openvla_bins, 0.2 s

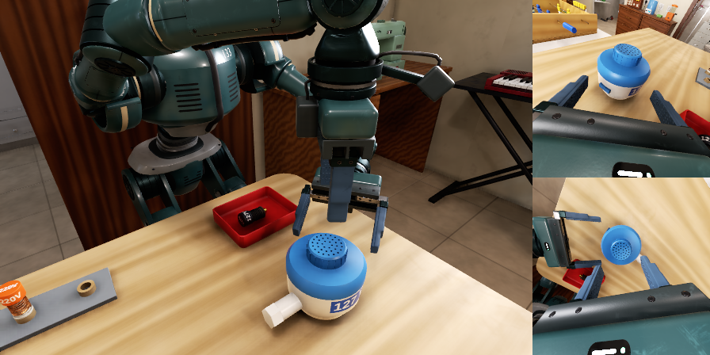R 79 17 382, 3 85 52, -4 52 -85, 66. L 108 90 501, -33 73 -60, -93 -15 33, 110. Base. Camera 401, -3 -86 -51

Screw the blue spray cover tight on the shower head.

128 127 128 128 128 128 153 132 106 128 128 128 128 255 128 128 128
